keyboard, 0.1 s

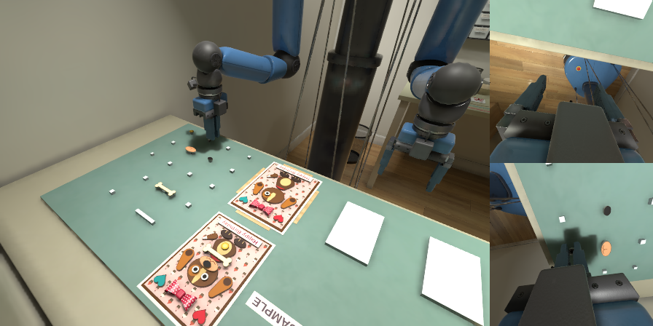R -95 373 658, 0 100 0, -59 0 -80, 12. L 391 369 453, 0 100 0, -80 0 59, 94. Base. Camera 423, 1 59 81, 100 -1 0

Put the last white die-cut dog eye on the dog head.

R> d14 s19 x3
